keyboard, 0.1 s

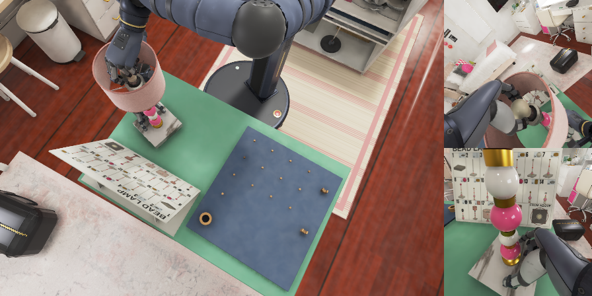R -264 1038 443, 45 81 -37, -64 0 -77, 58, tips 16 -2 124, 15 97 125, 6 43 75, -10 41 66, -22 39 59. L -253 680 431, -1 100 -5, 57 5 82, 37, tips 16 -20 124, 23 -72 125, 6 -71 125, -10 -43 56, -22 -42 51. Base. Camera 1081, 0 95 30, 100 0 0

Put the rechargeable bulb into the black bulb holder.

R> x15 L> e12 x14
